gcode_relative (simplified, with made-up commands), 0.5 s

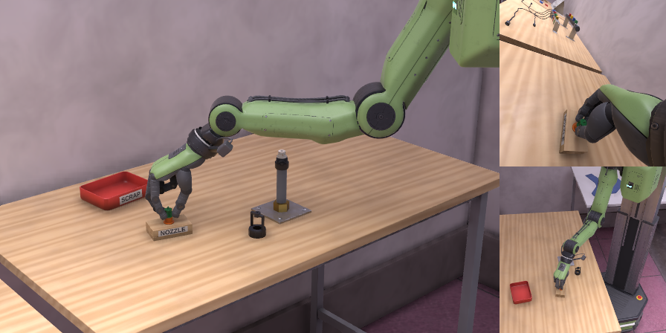R 629 -122 847, 5 0 -100, 100 8 5, 7, tips 15 36 124, 24 58 126, 6 58 125, -11 43 56. Base. Camera 402 1351 1528, 4 -93 -37, -100 -5 0

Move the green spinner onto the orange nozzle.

G91 G1 X0.0 Y0.0 Z0.0 A0.0 B0.0 C0.0 S21.5
M100 (thumb) 0.0 -8.2 0.2
M100 (index) 0.2 9.8 0.3
M100 (middle) 0.0 8.7 0.3
M100 (ring) 0.0 -1.1 5.0
